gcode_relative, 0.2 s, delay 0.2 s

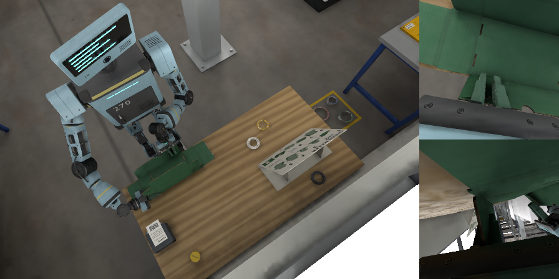R 503 -151 48, 0 94 -35, -100 0 1, 2. L 342 41 56, 48 1 -88, 0 -100 -1, 14. Base. Camera 911 66 1435, -35 14 -93, 53 84 -7

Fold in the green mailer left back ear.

T1 G91 G1 X0.0 Y0.0 Z0.0 A0.0 B0.0 C0.0 S0.2
T2 G91 G1 X18.0 Y20.7 Z34.7 A-1.5 B1.0 C0.0 S13.5
